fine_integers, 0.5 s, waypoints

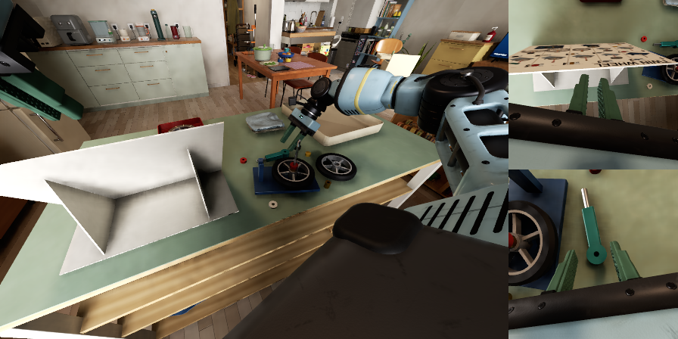R 562 -469 60, 14 53 -84, 97 -25 0, 48. L 506 25 343, 46 -25 -85, -48 -87 0, 15. Base. Camera 202 -49 430, 59 -43 -68, -59 -81 0
56168,-46874,5967,-21457,-16595,-6425,4815,50613,2454,34307,28056,-7270,7999,1512,0,0,0

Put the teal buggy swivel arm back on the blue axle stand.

56328,-46800,1903,-21548,-16505,-6449,4815,50621,2453,34300,28057,-7268,7997,1512,4,6,2
